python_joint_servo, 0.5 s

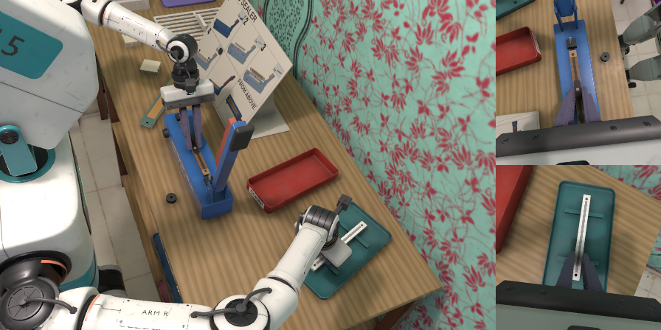R joints 98 29 -111 71 -86 55 22, 656 -171 28, 35 13 -93, 36 -93 0, 17. L joints 116 61 -119 107 -62 66 -51, 439 222 86, 1 -37 -93, -100 -3 0, 17. Torso joints 302. Base. Camera 183 -594 1028, 30 57 -76, 93 -36 10
right.servo_j([1.705, 0.510, -1.938, 1.247, -1.504, 0.966, 0.382])
right.gripper.move(0.017)
left.servo_j([2.026, 1.062, -2.079, 1.867, -1.090, 1.158, -0.889])
left.gripper.move(0.017)
torso.move(0.302)
base.move(0.000, 0.000, 0.000)

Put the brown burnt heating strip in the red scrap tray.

right.servo_j([1.704, 0.511, -1.937, 1.247, -1.504, 0.966, 0.381])
right.gripper.move(0.000)
left.servo_j([2.094, 1.002, -2.035, 1.826, -1.067, 1.187, -0.683])
left.gripper.move(0.000)
